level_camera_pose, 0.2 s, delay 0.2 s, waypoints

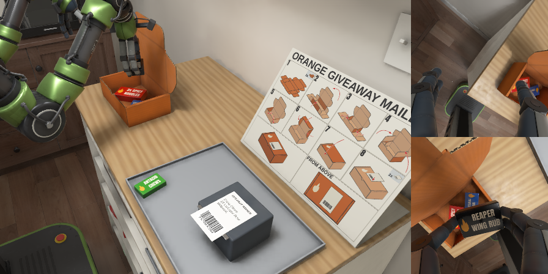R -207 440 912, 11 99 -1, 0 -1 -100, 71, tips 0 -44 145, 12 42 146, -12 46 146. L -440 443 1164, 26 95 15, 87 -17 -46, 126, tips 0 76 146, 12 -74 147, -12 -74 147. Base. Camera 624, 0 62 79, 100 -1 0
R448610478511599499500499400071t500500500i500500500m500500500 L390611541526595515587483454126t500500500i500500500m500500500 B500500500

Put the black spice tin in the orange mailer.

R436623498511599499501499400057t500512499i500488498m500488499 L390611541526595516587484453126
